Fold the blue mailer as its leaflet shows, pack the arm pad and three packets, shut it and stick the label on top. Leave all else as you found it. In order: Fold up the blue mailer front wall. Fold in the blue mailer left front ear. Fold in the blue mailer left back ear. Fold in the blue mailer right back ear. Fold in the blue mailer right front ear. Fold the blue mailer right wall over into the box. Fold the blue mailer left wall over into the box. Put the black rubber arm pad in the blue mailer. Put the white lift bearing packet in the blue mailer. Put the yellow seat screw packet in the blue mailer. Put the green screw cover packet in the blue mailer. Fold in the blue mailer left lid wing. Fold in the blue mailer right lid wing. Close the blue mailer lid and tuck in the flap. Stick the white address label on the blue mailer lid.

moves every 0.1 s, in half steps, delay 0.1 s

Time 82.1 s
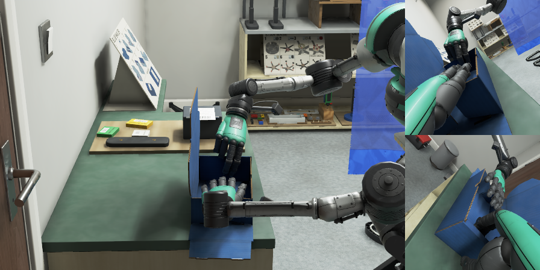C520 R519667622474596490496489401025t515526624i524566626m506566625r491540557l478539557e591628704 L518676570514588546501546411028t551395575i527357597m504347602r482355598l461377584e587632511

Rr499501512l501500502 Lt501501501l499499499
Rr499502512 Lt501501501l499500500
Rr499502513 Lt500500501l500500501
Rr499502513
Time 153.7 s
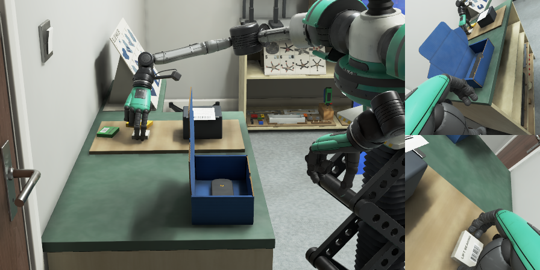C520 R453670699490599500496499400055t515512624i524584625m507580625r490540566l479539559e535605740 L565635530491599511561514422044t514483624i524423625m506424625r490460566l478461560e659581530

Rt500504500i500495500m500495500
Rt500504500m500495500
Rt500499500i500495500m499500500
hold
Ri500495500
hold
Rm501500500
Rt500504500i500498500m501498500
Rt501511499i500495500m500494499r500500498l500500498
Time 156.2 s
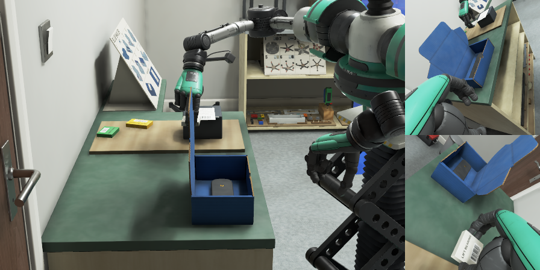C520 R499648665489599502494501400045t515517624i524577625m507576626r490542557l478541552e549595758 L565635530491599511561514422044t514483624i524423625m506424625r490460566l478461560e659581530

R578498409499502498500e467504470
R550500392e441508442
R522500380497502499500
R505502376
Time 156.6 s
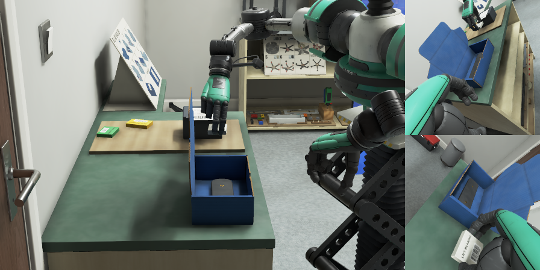C520 R514648644489599501493501400045t515517624i524577625m507576626r490542556l478542551e538597746 L565635530491599511561514422044t514483624i524423625m506424625r490460566l478461560e659581530

R497500372500502500500
R497502372
R498502374498504501500e458506381
R496502375e470502381
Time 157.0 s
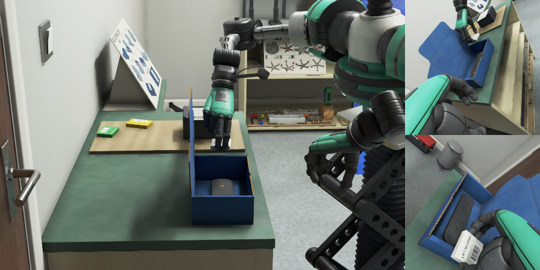C520 R515649617490599502492501400045t515517624i524577625m507577626r490542556l478542551e526600721 L565635530491599511561514422044t514483624i524423625m506424625r490460566l478461560e659581530

R496506375e483506380
R496516379498502501500e494510380
R496540403
R497570439499502503500
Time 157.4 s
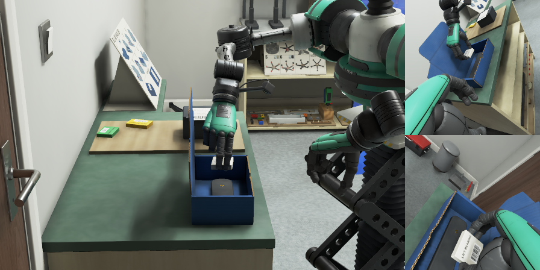C520 R515652590490600502490501400045t515517624i524577625m507577626r490542556l478542551e525602696 L565635530491599511561514422044t514483624i524423625m506424625r490460566l478461560e659581530

R497580471
R496568489
R497544497
R500520500
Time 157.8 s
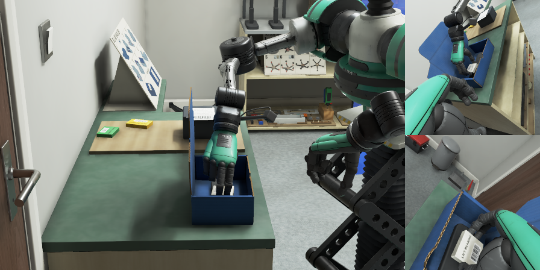C520 R514667583490599502489501401045t515517624i524577625m507577626r490542556l478542551e527609691 L565635530491599511561514422044t514483624i524423625m506424625r490460566l478461560e659581530

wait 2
Rt501517497r500501500
hold
R498500501t501513498i500496500m499491498
R498502501t500504500i500499500m500497500
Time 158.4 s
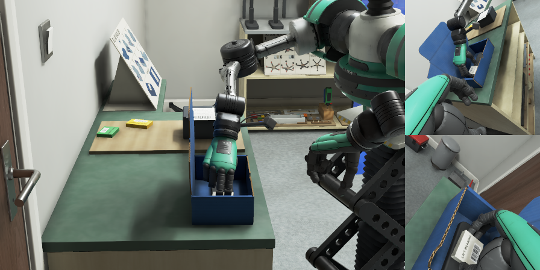C520 R514668583489599501489500401045t515517624i524577625m507576626r490543556l478542551e527610691 L565635530491599511561514422044t514483624i524423625m506424625r490460566l478461560e659581530

R500504500t500499500i500501500m500501500r500499500
Rm500501500
Rt500499500i500503500m500502500
Rt500498500i500504500m500503500
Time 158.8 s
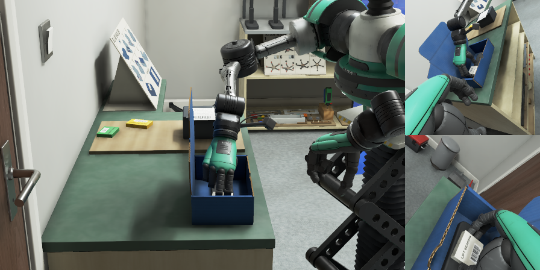C520 R514668583489599501489500401048t515514624i524578625m506578626r490542556l478542551e527610691 L565635530491599511561514422044t514483624i524423625m506424625r490460566l478461560e659581530

R501498502t500495500i500508500m500506500r500500501l500499501
R502470506t500492500i500512501m500508500r500499502
R504434511t500494500r500499506l501498505e489466515
R503410531500502500500t500497500i500502500r500499504l500499503e484454536
R506406558i500498500r500499503l501498506e487456559
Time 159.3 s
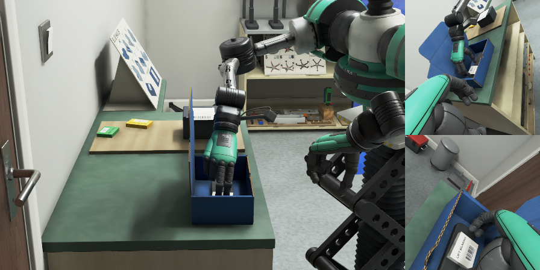C520 R515661585489599501489500401064t515508624i524589626m506586626r490541559l478541553e526606693 L565635530491599511561514422044t514483624i524423625m506424625r490460566l478461560e659581530

R504434593500504500500r500500502e495470590
R502468620r500500502l501499504e505482616
R501490633503506501500i500499500r500500502
R501494635503506501500r500500502
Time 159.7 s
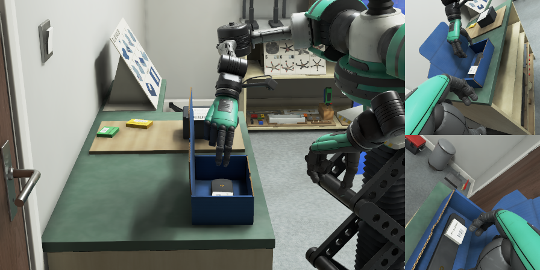C520 R515647607488599501486499401065t515507624i524587626m506587626r490541563l479539559e526599719 L565635530491599511561514422044t514483624i524423625m506424625r490460566l478461560e659581530

R502494632502506499500r500500502
R502494632502506499500r500500502
R499494634503506501500
R492494634
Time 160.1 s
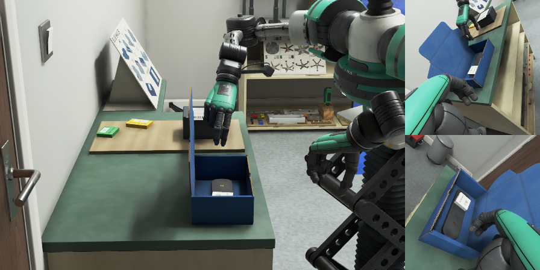C520 R515646635487599502482499402064t515507624i524586626m506587626r490540565l479539559e538597746 L565635530491599511561514422044t514483624i524423625m506424625r490460566l478461560e659581530

R470496628502504499500
R446500620502506499500
R428502612503506501500
R419502607503506501500
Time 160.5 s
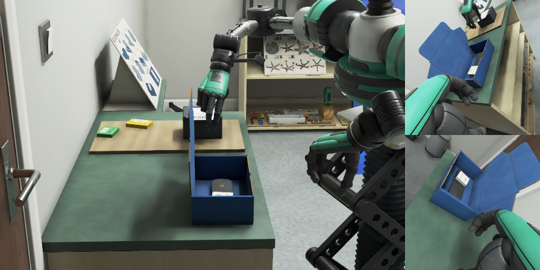C520 R506645662486599503478499402064t515507624i524586626m506587626r490540566l479539559e553593762 L565635530491599511561514422044t514483624i524423625m506424625r490460566l478461560e659581530

R417502606503506501500
R419500605501506502500
R421500604501506502500
R419500605501506502500
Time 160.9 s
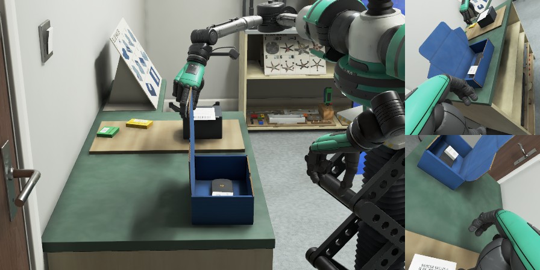C520 R488645685485599504474500404064t515507624i524586626m506587626r490540566l479539559e559592765 L565635530491599511561514422044t514483624i524423625m506424625r490460566l478461560e659581530

R418502603501506502500
R420504602503506501500
R418514599503506503500e474504484
R419526594e463504476
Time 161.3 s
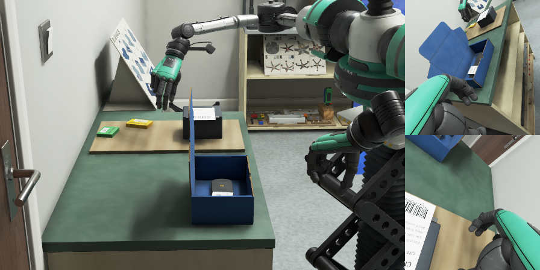C520 R469646707485599505470500405064t515507624i524586626m506587626r490540566l479539559e556593763 L565635530491599511561514422044t514483624i524423625m506424625r490460566l478461560e659581530

R424544579501502502500
R432560563501502502500
R447558546
R463544532
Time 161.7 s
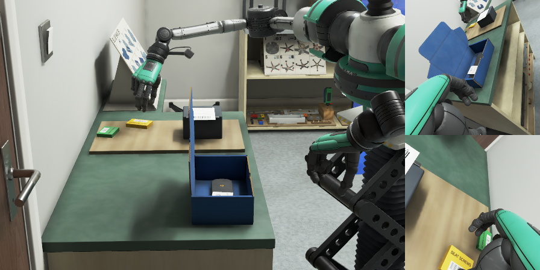C520 R455655721484599505468499405064t515507624i524586626m506587626r490540566l479539559e548596757 L565635530491599511561514422044t514483624i524423625m506424625r490460566l478461560e659581530

R482522515
R495506504
hold
hold
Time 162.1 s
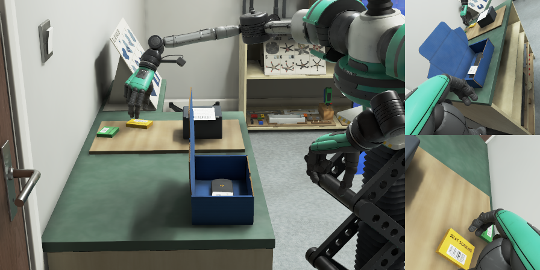C520 R449661726484599505468500405064t515507624i524586626m506587626r490540566l479539559e544598753 L565635530491599511561514422044t514483624i524423625m506424625r490460566l478461560e659581530

R500518496500500494500
R502534493498498490500
R500536496497498493500
R500530500
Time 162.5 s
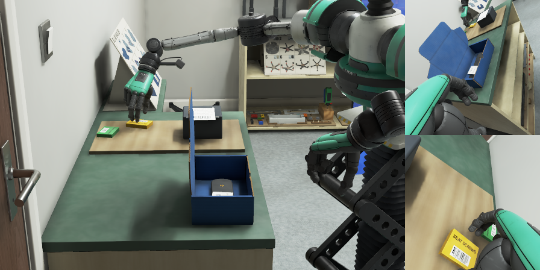C520 R450665725487599505469500405064t515507624i524586626m506587626r490540566l479539559e542600750 L565635530491599511561514422044t514483624i524423625m506424625r490460566l478461560e659581530

R500522500
R503516501
hold
R500502500
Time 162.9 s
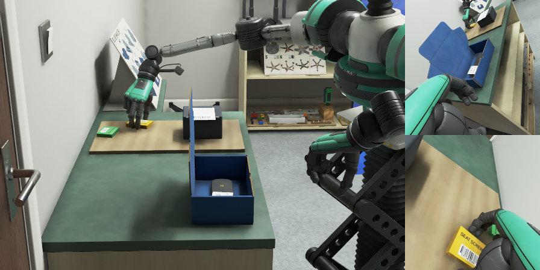C520 R450670725488599503469500405064t515507624i523586626m506587626r490540566l479539559e540603748 L565635530491599511561514422044t514483624i524423625m506424625r490460566l478461560e659581530

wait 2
Rt500505500i500496500m500495500
hold
Rm500495500
Rt500504500i500495500m500494500
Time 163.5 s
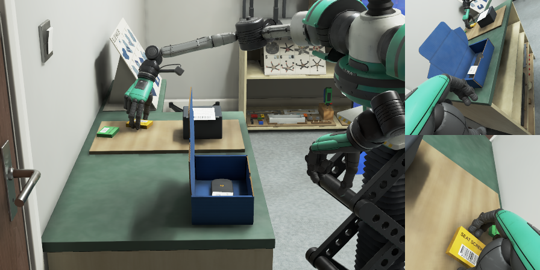C520 R450670725488599503469500405059t515510624i524585625m506583626r490540566l479539559e540603748 L565635530491599511561514422044t514483624i524423625m506424625r490460566l478461560e659581530

Rt500504500m500494500
Rt500504500m500494500
Rt500504500i500495500m500494499
Rt500499500m500499499
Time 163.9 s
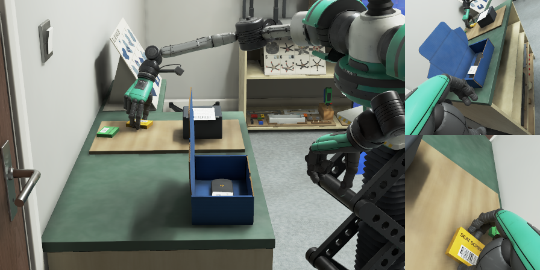C520 R450670724488599503469500405052t515514624i524584625m506577626r490540566l479539559e540603748 L565635530491599511561514422044t514483624i524423625m506424625r490460566l478461560e659581530

hold
Ri500495500
hold
hold
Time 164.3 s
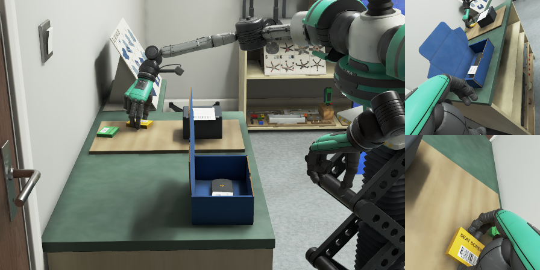C520 R450670724488599503469500405052t515513624i524583626m506577625r490540566l479539559e540603748 L565635530491599511561514422044t514483624i524423625m506424625r490460566l478461560e659581530

hold
Ri500500499
Rt500507500i500497500m500497500
Rt501514499i500494500m500494499r500500497l500500498
Rt501518497i499491500m500491498
Rt501515497i499490499l501500497
R501484502t500516497i499490499m500487497r500500497l501501497
